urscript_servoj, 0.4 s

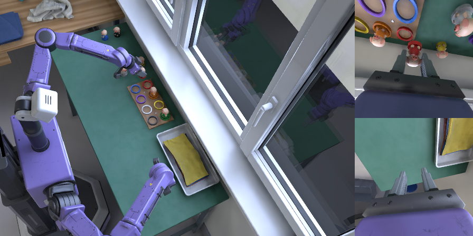R joints 150 61 39 115 83 93 -82, 469 -289 872, 14 2 -99, 99 10 14, 40. L joints 138 62 41 105 -79 -65 65, 599 353 846, 55 6 -83, -10 100 1, 39. Torso joints 555. Base. Camera 167 -734 2410, 28 42 -86, 92 -38 11
servoj([2.6221, 1.0567, 0.6881, 2.0008, 1.4497, 1.6301, -1.4394]) # right
rq_move(147) # right
servoj([2.4059, 1.0843, 0.7072, 1.8375, -1.3794, -1.1258, 1.1404]) # left
rq_move(150) # left
set_torso([0.555])
set_base([0.000, 0.000, 0.0000])

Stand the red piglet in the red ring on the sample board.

servoj([2.3161, 0.9665, 0.7053, 1.8087, -1.4440, -1.0236, 1.2257]) # left
rq_move(160) # left
set_base([0.000, 0.000, -0.0002])
